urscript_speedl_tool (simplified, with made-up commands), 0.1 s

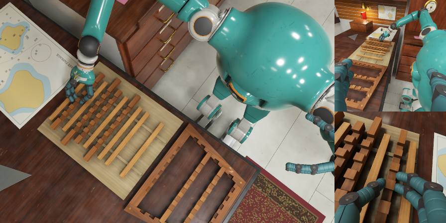R -346 1015 371, -35 76 -54, -92 -17 36, 14, tips 0 -16 146, 12 18 147, -12 13 147. L 354 709 140, -82 38 44, 46 -3 89, 126, tips 0 75 145, 12 -74 147, -12 -74 147. Base. Camera 1836, 0 95 30, 100 0 0

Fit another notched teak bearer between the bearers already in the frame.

right: speedl(in_tool([0.000, 0.000, 0.000, 0.00, 0.00, 0.00]), a=5)
right: rq_move(255)
right: set_thumb([0.000, 0.000, 0.000])
right: set_index([0.000, 0.000, 0.000])
right: set_middle([0.000, 0.000, 0.000])
left: speedl(in_tool([0.000, 0.000, 0.000, 0.00, 0.00, 0.00]), a=5)
left: rq_move(0)
left: set_thumb([0.000, 0.000, 0.000])
left: set_index([0.000, 0.000, 0.000])
left: set_middle([0.000, 0.000, 0.000])
set_base([0.000, 0.000, 0.00])
